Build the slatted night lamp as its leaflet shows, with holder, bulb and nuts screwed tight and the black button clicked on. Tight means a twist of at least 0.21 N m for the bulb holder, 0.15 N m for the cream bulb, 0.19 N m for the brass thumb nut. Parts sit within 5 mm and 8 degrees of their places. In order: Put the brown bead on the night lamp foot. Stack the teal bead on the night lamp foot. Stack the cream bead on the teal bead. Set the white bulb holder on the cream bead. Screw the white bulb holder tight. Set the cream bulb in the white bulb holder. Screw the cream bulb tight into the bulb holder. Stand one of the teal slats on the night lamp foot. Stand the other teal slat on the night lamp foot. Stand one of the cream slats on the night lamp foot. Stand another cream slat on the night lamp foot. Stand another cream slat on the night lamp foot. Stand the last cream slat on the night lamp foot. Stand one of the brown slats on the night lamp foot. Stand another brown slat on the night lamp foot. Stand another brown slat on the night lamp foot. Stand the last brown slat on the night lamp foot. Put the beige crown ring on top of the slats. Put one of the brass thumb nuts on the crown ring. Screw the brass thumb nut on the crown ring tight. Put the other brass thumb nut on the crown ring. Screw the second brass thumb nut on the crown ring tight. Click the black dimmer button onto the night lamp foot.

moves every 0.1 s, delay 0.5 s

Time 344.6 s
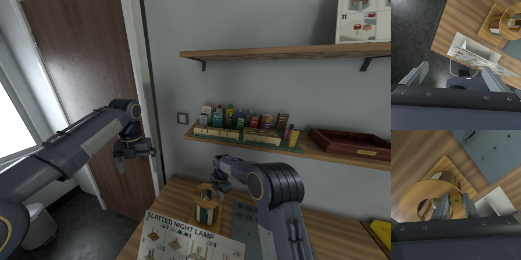C524 R531654377500600500573500432030e545557309 L446584349500600500600500505110e428544275

R500500499500443500500
R500500499500443500500
R500499499500443500500
R500499499500443500485
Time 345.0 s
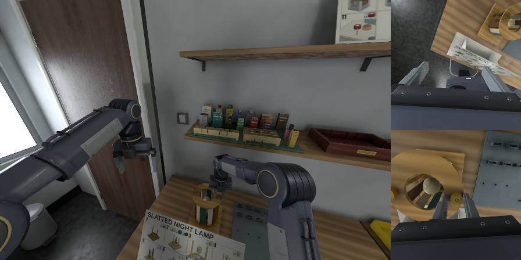C524 R531654377500600500600500509030e552559311 L446584349500600500600500505110e428544275

R501499499500442500500
R501500499500446500500
R500500499500467500500
hold
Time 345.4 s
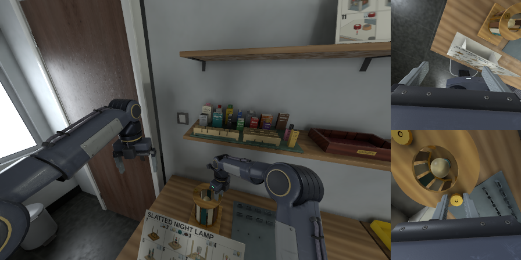C524 R530654377500600500560500580030e558561312 L446584349500600500600500505110e428544275

R500499499500498500500
hold
hold
hold
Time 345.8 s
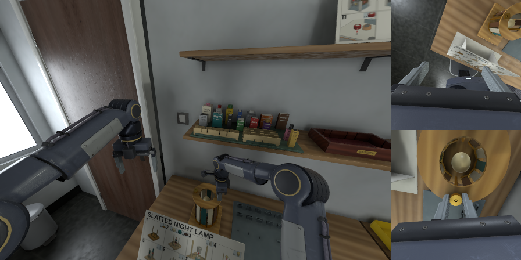C524 R531654377500600500494500600024e563563313 L446584349500600500600500505110e428544275

R500499499501523500500
R500500499501547500500
R500500499500556500500
R500500499500554500490
R500499499500500500500
hold
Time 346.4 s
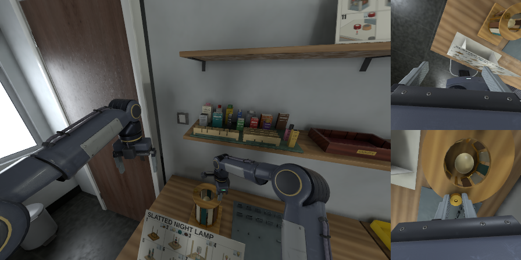C524 R531654377500600500496500600024e563562313 L446584349500600500600500505110e428544275

hold
hold
hold
R500499499500502500500
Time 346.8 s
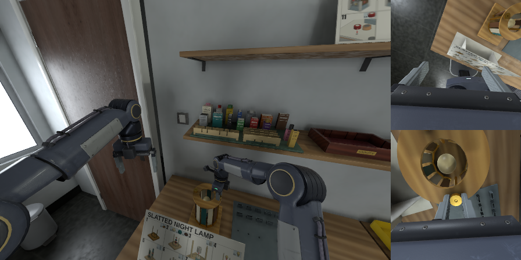C524 R531654377500600501561499579023e559561312 L446584349500600500600500505110e428544275

R500499499500519500500
R500499499500534500500
R500499499500527500500
hold
hold
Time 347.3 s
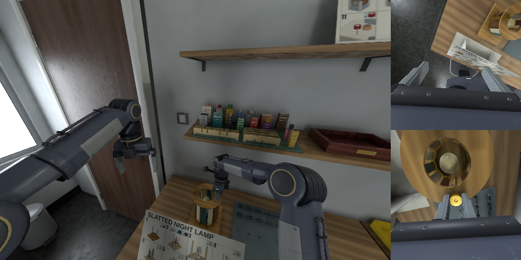C524 R531654377500600500544500590023e560561312 L446584349500600500600500505110e428544275

hold
R500499498500502500515
R500499498500501500514
hold
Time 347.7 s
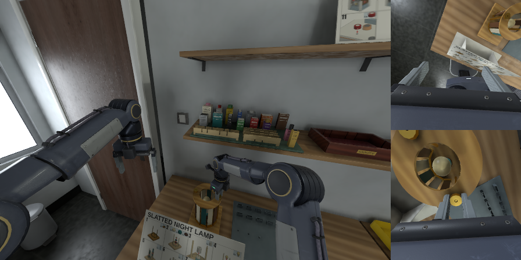C524 R531654377500600500570500571023e557560312 L446584349500600500600500505110e428544275

hold
hold
hold
R501494499500501501500
R503483497501502501500
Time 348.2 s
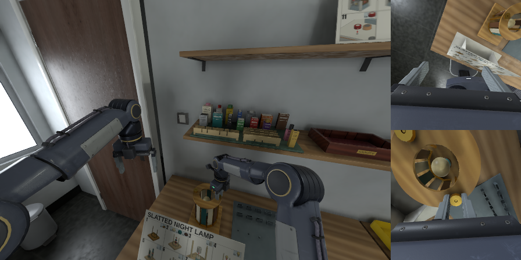C524 R531654377500600500571500571030e557560312 L446584349500600500600500505110e428544275

R510477493502504501500
R521481487502506502500
R533490483503508503500
R543501482503509503500
